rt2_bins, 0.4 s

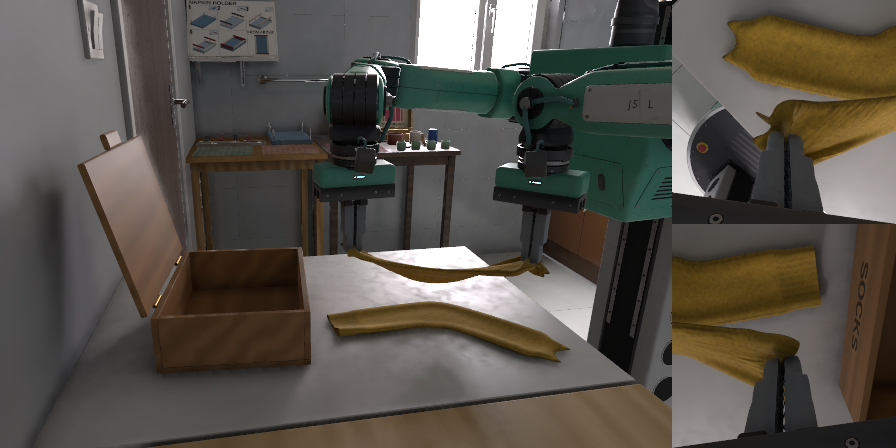R 632 107 109, 0 -1 -100, 100 -1 0, 3. L 404 223 111, -1 0 -100, 56 -83 -1, 2. Base. Camera 866 763 361, -29 -91 -30, -95 30 1

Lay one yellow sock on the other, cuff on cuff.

0 130 133 114 128 128 128 255 130 132 113 128 128 128 255 128 128 128
